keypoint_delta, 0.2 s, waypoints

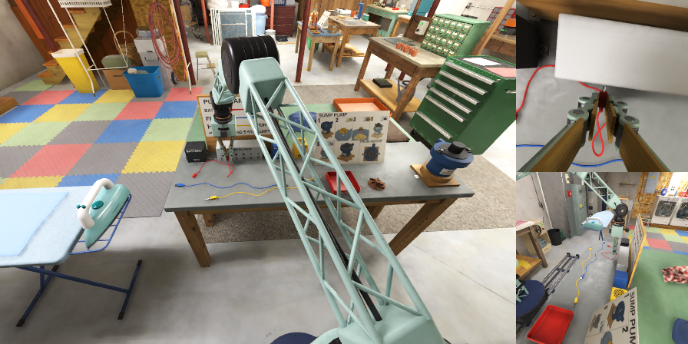R -171 755 907, 0 100 0, 100 0 6, 13. Camera 824, 0 69 72, 100 0 0

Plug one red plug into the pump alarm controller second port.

R499499518514501500488501499
